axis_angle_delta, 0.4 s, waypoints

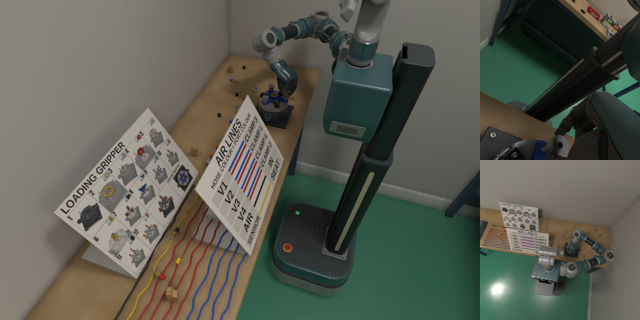R 286 -182 131, -1 3 -100, -99 17 1, 10, tips 15 31 124, 15 65 125, 6 45 62, -10 42 56, -22 41 51. Base. Camera 94 901 884, 23 -64 -73, -94 -34 0

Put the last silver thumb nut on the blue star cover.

position: 0.0 -0.2 -0.8; rotation: 0.92 0.38 0.12 0.3; gripper: 0.0; thumb: 0.1 1.1 -0.3; index: 0.1 -1.1 -0.3; middle: 0.0 -0.1 0.1; ring: 0.0 0.0 0.0; little: 0.1 -0.1 0.1
base: 0.0 0.0 0.0
